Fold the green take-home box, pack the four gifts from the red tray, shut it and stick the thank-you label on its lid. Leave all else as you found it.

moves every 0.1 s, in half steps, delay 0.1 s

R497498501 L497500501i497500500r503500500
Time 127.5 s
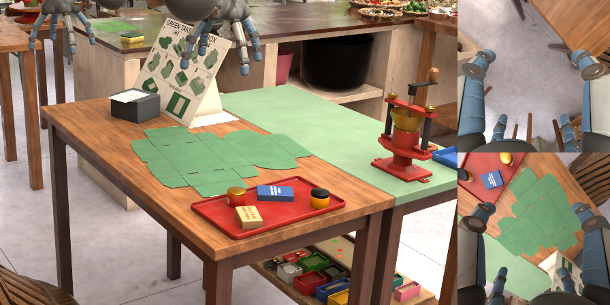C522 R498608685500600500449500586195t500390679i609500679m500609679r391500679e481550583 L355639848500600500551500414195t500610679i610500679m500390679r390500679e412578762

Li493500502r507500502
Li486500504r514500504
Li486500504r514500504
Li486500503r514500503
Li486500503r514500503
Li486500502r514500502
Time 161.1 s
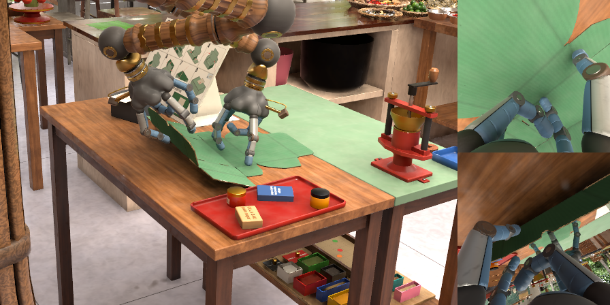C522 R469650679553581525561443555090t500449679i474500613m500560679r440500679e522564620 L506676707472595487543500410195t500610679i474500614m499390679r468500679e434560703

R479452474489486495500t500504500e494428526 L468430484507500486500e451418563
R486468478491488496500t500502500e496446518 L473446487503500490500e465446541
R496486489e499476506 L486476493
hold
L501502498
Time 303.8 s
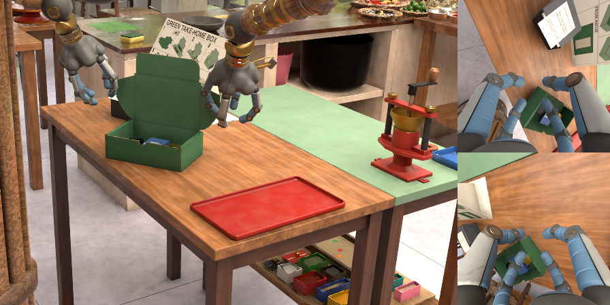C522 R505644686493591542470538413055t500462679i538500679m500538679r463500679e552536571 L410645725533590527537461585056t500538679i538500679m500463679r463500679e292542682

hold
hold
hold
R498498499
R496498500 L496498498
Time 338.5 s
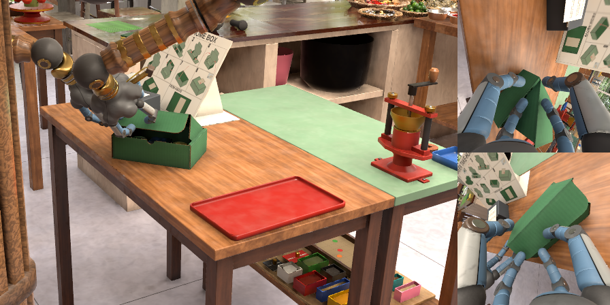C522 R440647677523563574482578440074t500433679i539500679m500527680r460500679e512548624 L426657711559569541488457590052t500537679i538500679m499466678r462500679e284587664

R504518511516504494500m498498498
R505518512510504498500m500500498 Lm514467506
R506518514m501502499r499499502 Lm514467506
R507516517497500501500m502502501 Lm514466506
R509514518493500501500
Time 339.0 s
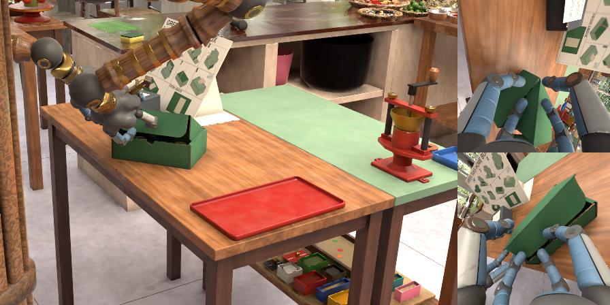C522 R441652681527553580483585449073t500433679i539500679m499526677r462500678e508556626 L426656711559569541488457590053t500537679i538500679m499465678r462500679e284587664

R509512518489502504500r497499502 Lm515465505
R509508518488502503500r496500502
R507504512r494500502 Lm515464505
R505502507r493499502
R503500504499502502500r492497502 Lm515464506
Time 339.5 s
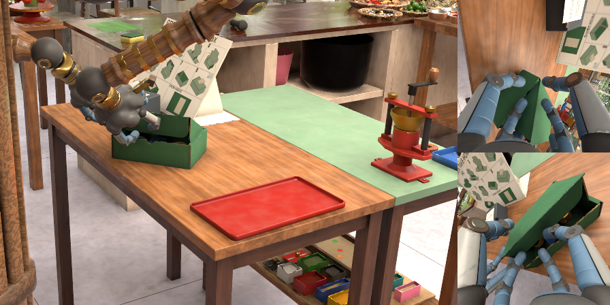C522 R442654684526560576482580443074t500433679i539500679m500527679r461501679e510554625 L426656711559569541488457590053t500537679i538500679m499464678r462500679e284587664

Rr492496501
Rr492495501 Lm515463506
Rr495494501
Rr497495501 Lm515462506
Rr499496501
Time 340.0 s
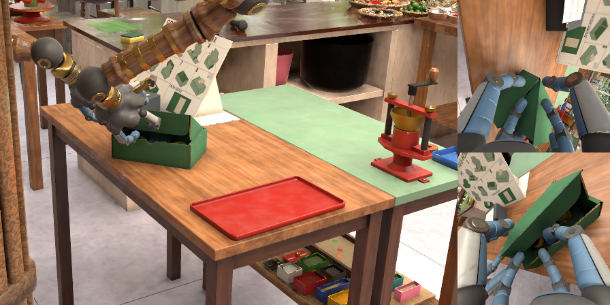C522 R442654684526560576481580443074t500433679i539500679m500527679r458498679e510554625 L426656711559569541488457590054t500537679i538500679m499464678r462500679e284586664

R504500500492500503500r501499502 Lm516462506
R507502499479498507500r503502501 Lm516461505
R512500499466496510500r504505501
R514496498459496511500r505505500e527428491 Lm516461505
R515494496455498514500r503503499
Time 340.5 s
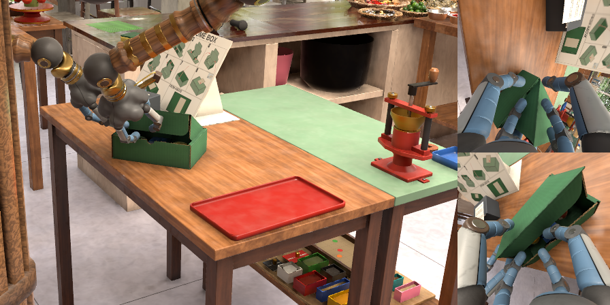C522 R443655684520573565478568430074t500433679i539500679m500527679r461502680e514548623 L426656712559569541488457590054t500537679i538500679m500463678r462500679e284587664

R514494498453500515500t500499500r501499498 Lm516461505
R514498498455498514500i501499500r496494499
R513504495463496513500i503498500r494491499 Lm516460505
R512510493473496509500i504497500r493491499
R511514492484498506500t500503499r494491500 L503522495
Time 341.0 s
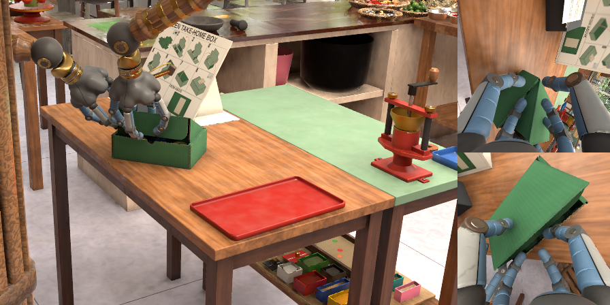C522 R446656682510593534475535410076t500431679i540500679m500527679r460500678e517532622 L426656712559569541488457590055t500537679i538500679m500463678r462500679e284587664

R509516491492500503500t500504499i500500501r496493501
R508516488492502503500t500506499i498501500r502496501
R511512492484502506500
R511504496471502508500 Lm517459505
R511496501464502509500
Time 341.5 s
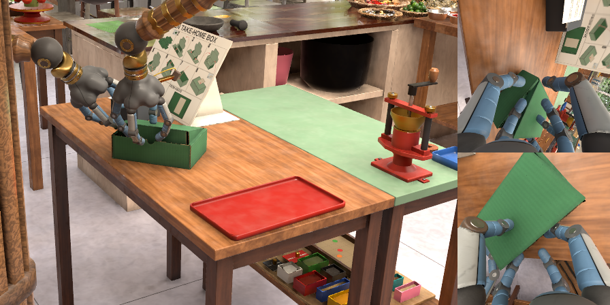C522 R447659680506597523475524406074t500433678i540500679m500527679r456498679e518532621 L426656712559569541488457590055t500537679i538500679m500463678r462500679e284587664

R510494503459504511500t500499501r504502499
R514498509461504512500t500499502i499499500r507502499
R516500521466504510500t500498503i499497500r509501498 L503522495503500504500
R517502528479502507500t500498503i499496500r508499499e482524514
R515506525495502502500t500496502r502497500
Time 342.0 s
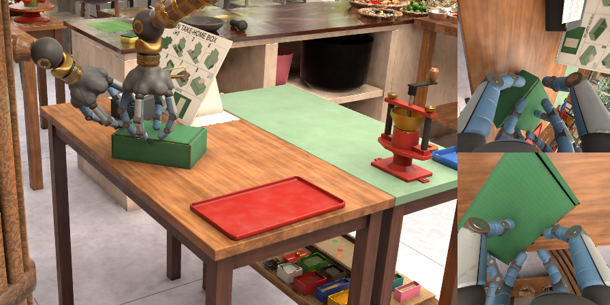C522 R449658681499600495473495404073t500434679i540502679m500527679r463502678e515534623 L426656712559569541488457590055t500537679i538500679m500463678r462500679e284587664

R508512515508500497500t500494501i501500500r497498501
R504520506512500497500t500491499i501502500r495499501
R504520502510500498500t500488497
Rt500488497i500501500r497500500
Rt500487498
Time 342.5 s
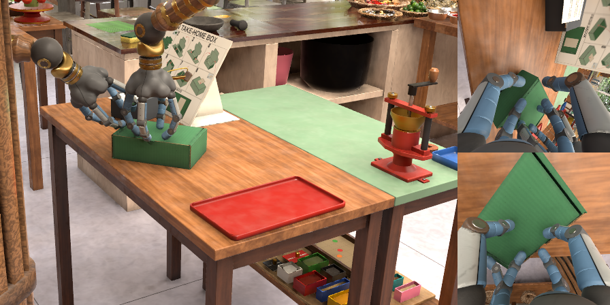C522 R451660685501600502474502404076t500431678i540500679m500527679r462500678e515533624 L426656711559569541488457589055t500537679i538500679m500463678r462500679e284587664

Rt500498500r496499501
Rt500505502i501498501r495498502 Lm517459505
R500496500t500507502i496499501m500503500r503499501 L503512495t500495500i495500500m505492504r505500500
R499478497t500512502i491499501r509499501 L503492495m501501502
R499456497t500512501i495500500r507500500e501472498 L503468495t500495500i495500500m500504500
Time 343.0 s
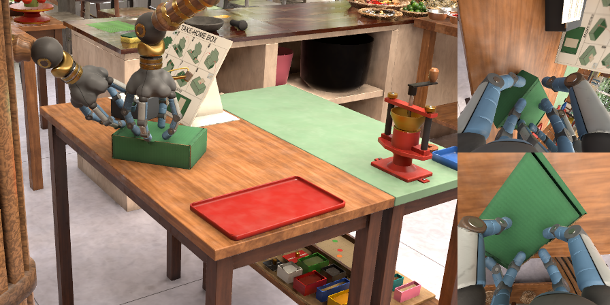C522 R452659686501600501473501404079t500430679i538500679m500528679r461500679e514534624 L426656711559569541488457590052t500535679i536500679m501463679r464500679e284586664

R500436496t500512500i494500499r506500499e504460495 L499436497502500501500t500496500i495500500m498507499r505500500
R501432494500500500500t500513499i496500499r504500499e505462494 L496424498501500498500t500495498i494500498m499510496r506500498
R502438496t500513500r503500500e506466492 L496430498t500498500i499500500m499503499r501500500
R499456497500500500500t500512500 L499452497t500497499i496500499m500504499r503500499
R501480498t500512500 L500476500t500494498i491500497m500509497r509500497
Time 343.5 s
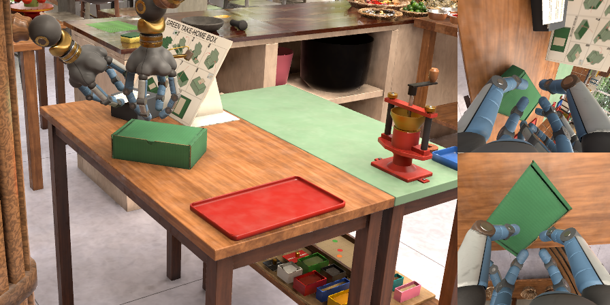C522 R452645686500600501473501404062t500448679i530500679m500530679r470500679e517523622 L426641711559569542488457589038t500529678i529500678m500471678r471500678e282579667

Rt500512500 Lt500501501i500500501m500500501r500500501
Rt500512500 Lt500503501
Rt500506500m500499500r501500500
Rt500506497i489500495m500488495r512500495
Rt500502500i500500501m499500500r500499500 L502498496
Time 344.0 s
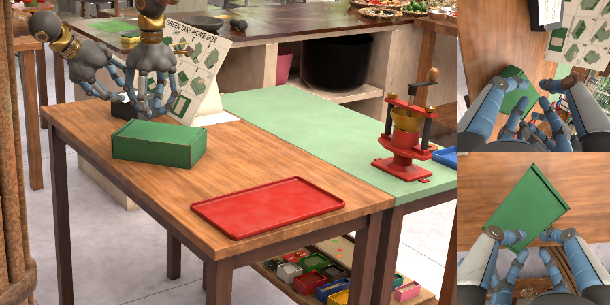C522 R452643686500600500473500404044t500466679i529500678m500529679r471500679e517522621 L426639712559569542488457589039t500529679i529500679m500471679r471500679e282577668

R499500497t500502499i499500499m500498499r502500499 L504500497
R499500497t500507498i493500497m500493497r507500497
Rt500500501i503500501m500504501r496500501
Rt500499501i501500501m500501501r498500501
Rt500499502i507500503m500508503r492500503
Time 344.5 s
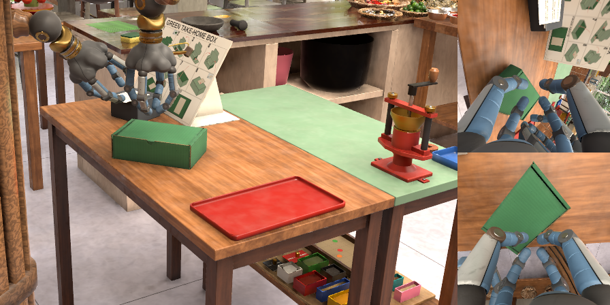C522 R452643686501600500473500404031t500472677i523500676m500522676r478500676e517522621 L426639712559569542488457589039t500530679i529500679m500471679r471500679e282577668

L500500500502502501500t500502500i503500500m500497500r497500500
Rm500503501 L490508515513512511500t500504500i505500500m500495500r495500500
L482518533528522525500m500496500r496500500
L477522542536528531500
L476522544538530532500i501500500
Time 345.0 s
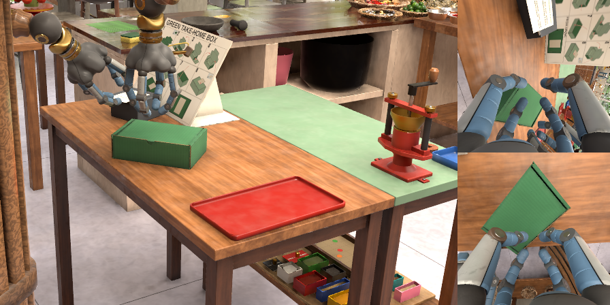C522 R452643686501600500473501404039t500471679i529500678m500529679r470500679e517522621 L424641717556570545503444583047t500533679i533500679m500467679r467500679e283571671

L475520546538530532500
L476520544537530534500
L475520543537530534500
L474522545538530532500
L474522545538530532500
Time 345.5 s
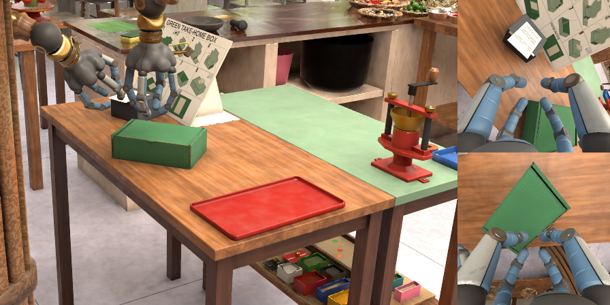C522 R452643686501600500473501404039t500471679i529500678m500529679r470500679e517522621 L416648730550568554544427552048t500534679i534500679m500466679r466500679e288557678

L475522543538530532500
L475522543538528532500
L477524542538528532500
L477522542536528531500
L475520541533526529500
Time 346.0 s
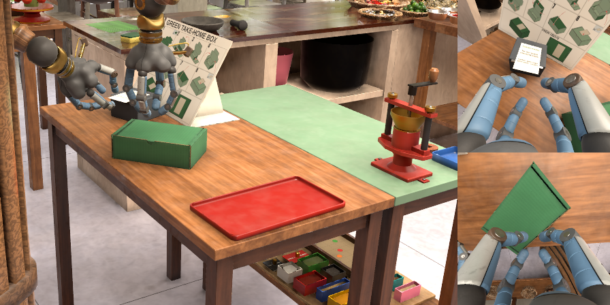C522 R452643686501600500473501404039t500471679i529500678m500529679r470500679e517522621 L410654743547561564574433509048t500534679i534500679m500466679r466500679e293551681

L484512523522518519500
hold
L499498497
hold
hold
hold
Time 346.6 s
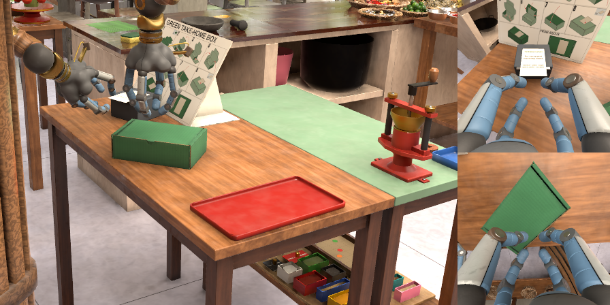C522 R452643686501600500473501404039t500471679i529500678m500529679r470500679e517522621 L407657748547558567581442493048t500534679i534500679m500466679r466500679e295550682

hold
L503498499
hold
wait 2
L517512524t500496500i495500500m500505500r505500500
L534526550
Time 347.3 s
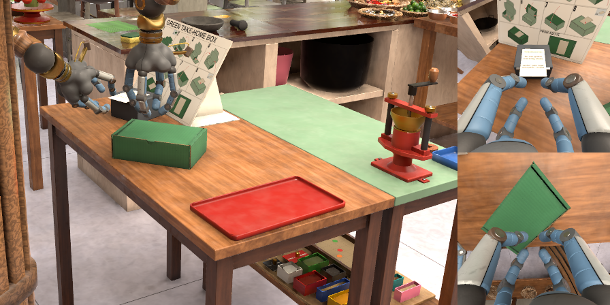C522 R452643686501600500473501404039t500471679i529500678m500529679r470500679e517522621 L407657749547558567581442493047t500533679i534500679m500466679r466500679e295550682

L540524555t500496500i495500500m500505500r505500500
L534512545t500496500i494500500m500506500r506500500
L525502530t500496500i494500500m500505500r506500500
L515496519t500496500i494500500m500506500r506500500e527514504
L507494508t500496500i494500499m500506499r506500499e511508501
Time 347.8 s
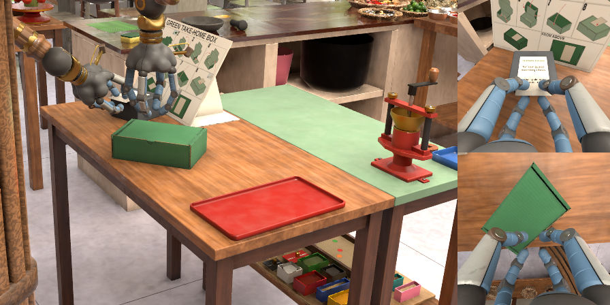C522 R452643686500600500473500404039t500471679i529500678m500529679r470500679e517522621 L416662761547558566581442493032t500527679i525500679m500475679r475500679e307554685

Lt500496500i494500499m500506499r506500499e506504501
Lt500495500i494500500m500505500r506500500
Lt500495500m500504500
L501496498t500495500i495500500m500505500r505500500
Lt500495500i500500499m500505500r506500500
